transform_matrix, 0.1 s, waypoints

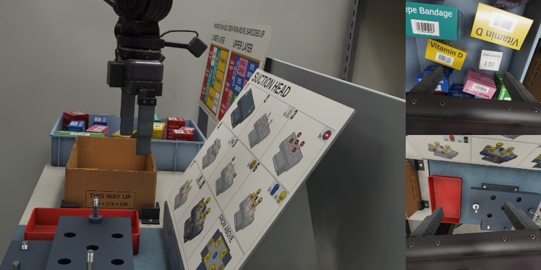R 408 -348 220, 0 0 -100, 0 -100 0, 110. L 530 316 145, 0 0 -100, -17 -98 0, 108. Base. Camera 227 -1131 409, 34 91 -22, 94 -33 9
right matrix: 1.000 0.000 -0.002 0.408 0.000 -1.000 0.001 -0.348 -0.002 -0.001 -1.000 0.220; gripper: 0.110
left matrix: 0.985 -0.173 0.000 0.530 -0.173 -0.985 0.005 0.316 -0.001 -0.005 -1.000 0.145; gripper: 0.108
base: 0.000 0.000 0.000

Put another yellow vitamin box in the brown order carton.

right matrix: 1.000 0.000 -0.001 0.408 0.000 -1.000 0.000 -0.348 -0.001 0.000 -1.000 0.221
left matrix: 0.922 -0.387 0.000 0.543 -0.387 -0.922 0.005 0.373 -0.002 -0.004 -1.000 0.132
base: 0.000 -0.001 0.000
